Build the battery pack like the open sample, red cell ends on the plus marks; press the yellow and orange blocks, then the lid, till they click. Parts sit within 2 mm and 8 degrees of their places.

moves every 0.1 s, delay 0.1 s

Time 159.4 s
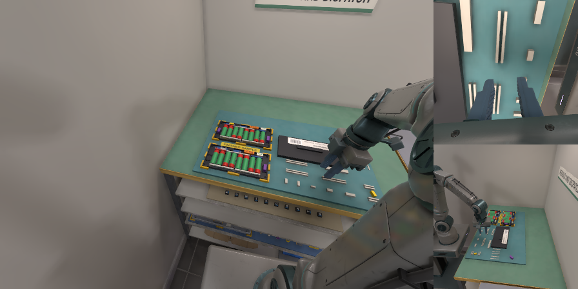C546 R590617332486599501493500400028e550523267

R561505478499496492500
R554506481500497492500e506503518
R544506484500497493500
R530505490500498495500
R519505494500499497500
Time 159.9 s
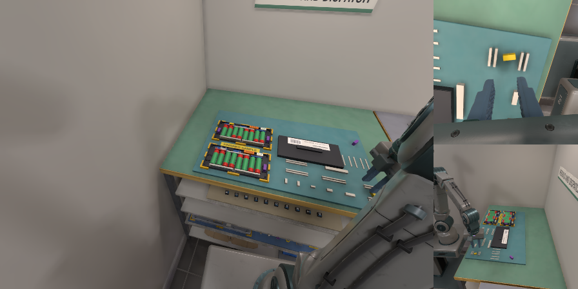C546 R618620321499600500499500400028e553524275

R508504498
R502502499
hold
hold
hold
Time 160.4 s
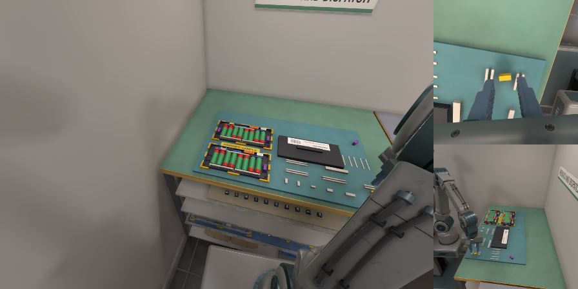C546 R620621321500600500500500400028e554525276

R500501501
R500503501
R500506501
R500507500
R500506500
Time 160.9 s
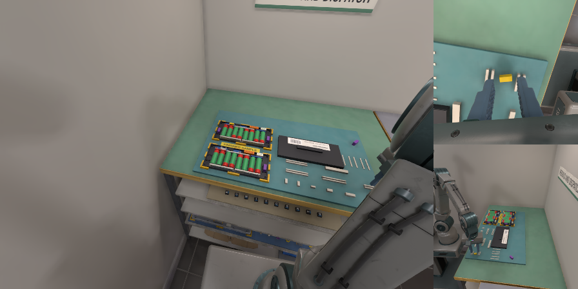C546 R620623321500600500500500400028e554525278

R500505500
R500506500
R500506500
R500506500
R500504500
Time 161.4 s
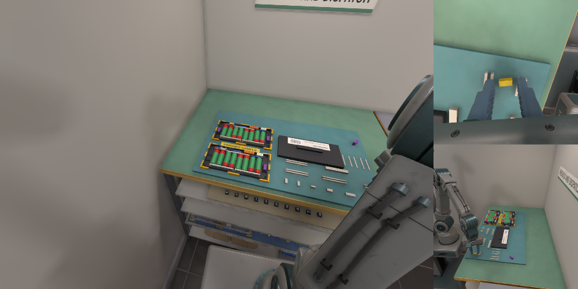C546 R620626321500600500500500400028e555525279

R500503500
hold
hold
R500500500500500500483
hold
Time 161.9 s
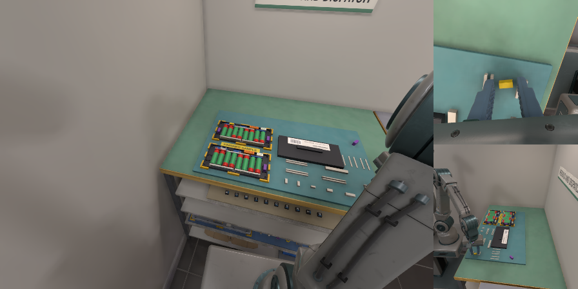C546 R620627321500600500500500400017e555526280

hold
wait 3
R500497500
R500493500
R500488500
R498485501500499500500
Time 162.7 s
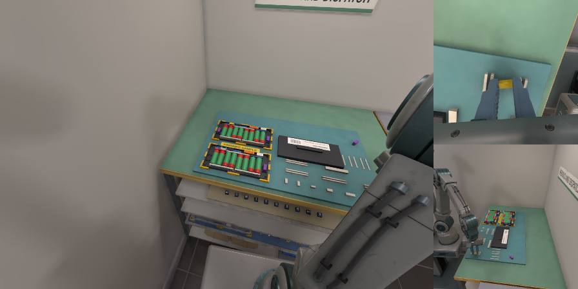C546 R620624321500600500500500400017e554525278

R487484505500496500500
R474485511500492500500
R458488517500486500500
R448490522500482500500
R442493524500481500500
